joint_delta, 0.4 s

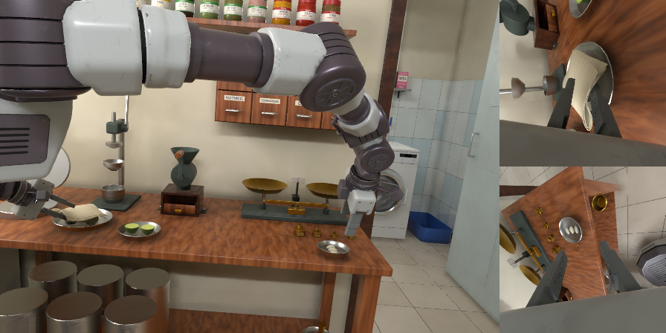R joints 95 22 -134 50 -25 31 -173, 745 -213 135, 34 34 -88, -63 -62 -48, 57. L joints 35 79 -137 121 79 -21 -33, 312 435 49, 85 5 -53, -53 -3 -85, 28. Torso joints 786. Camera -44 -641 438, 69 69 -20, 71 -70 8

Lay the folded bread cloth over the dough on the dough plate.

R500501500501500499500500 L422527566530489516479503
